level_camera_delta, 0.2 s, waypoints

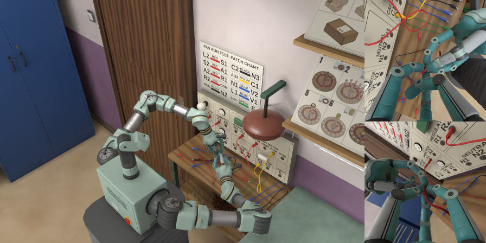R 104 1351 1360, -12 -10 99, 4 99 11, 6, tips 0 -11 146, 10 6 146, -9 5 146. L 98 1342 1379, 38 92 -10, -1 -10 -99, 19, tips 0 -28 102, 12 -5 145, -11 -4 145. Base. Camera 1551, -4 63 78, 100 7 0

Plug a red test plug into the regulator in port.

R500500500500500500497t500515491i480488486m521488486 L500500500500500500485t500500501i499498497m501498497 B500500500
